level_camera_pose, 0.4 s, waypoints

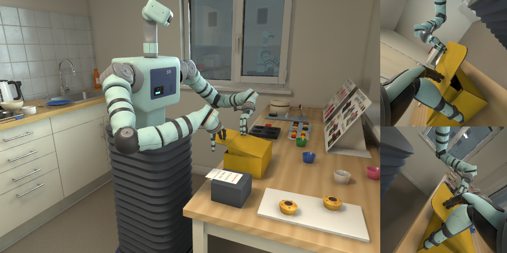R 110 389 1036, 10 97 22, 48 -24 84, 81, tips 13 -8 104, 18 85 106, 4 87 106. L 255 399 1195, 3 96 -28, 39 25 89, 81, tips 13 8 104, 18 -86 105, 3 -87 105. Base. Camera 515, -1 29 96, 100 2 0
R527597509510597522548476584081t500500500i500500500m500500500 L564600549503596472539525589081t500500500i500500500m500500500 B500500500

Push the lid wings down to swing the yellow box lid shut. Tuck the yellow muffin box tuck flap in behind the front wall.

R525605513497600509550493587081i500501500 L564603549510599488537508592080
